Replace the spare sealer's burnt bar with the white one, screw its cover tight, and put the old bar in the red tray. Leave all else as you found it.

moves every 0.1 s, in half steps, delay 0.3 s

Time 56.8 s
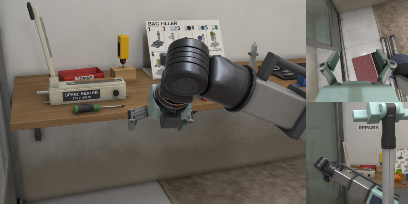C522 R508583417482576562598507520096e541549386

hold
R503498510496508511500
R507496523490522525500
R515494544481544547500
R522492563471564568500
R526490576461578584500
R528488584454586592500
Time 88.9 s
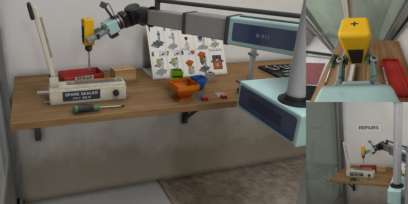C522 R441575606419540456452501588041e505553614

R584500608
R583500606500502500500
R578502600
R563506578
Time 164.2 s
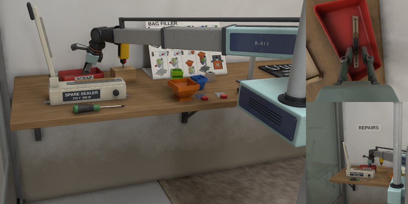C522 R425626653460588527488466593026e468574623

R509404500452480515500
R510416497446476518500
R508436498454480516500
R504462498470486512500
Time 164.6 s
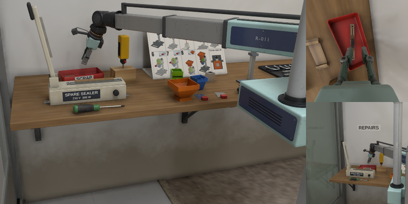C522 R426609653457589517485475596026e470557628

hold
R500496500
hold
hold
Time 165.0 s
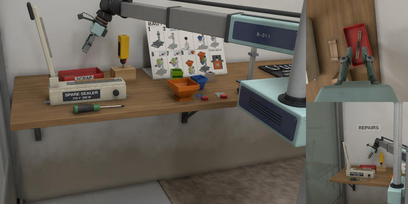C522 R427597652449585488475498597026e475549642

hold
R500500500
hold
hold
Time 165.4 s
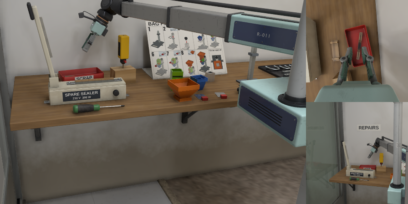C522 R427596652448585486474500597026e475548644

hold
hold
hold
hold
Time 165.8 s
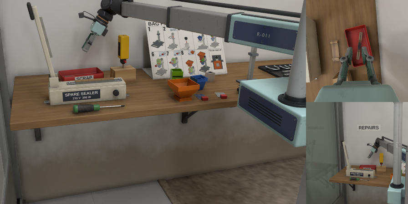C522 R427596652448585486474500597026e475548644

hold
hold
hold
hold
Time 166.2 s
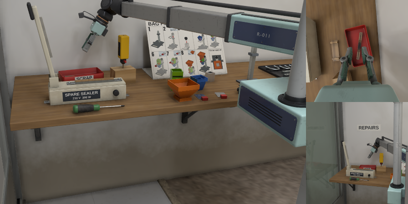C522 R427596652448585486474500597026e475548644

done
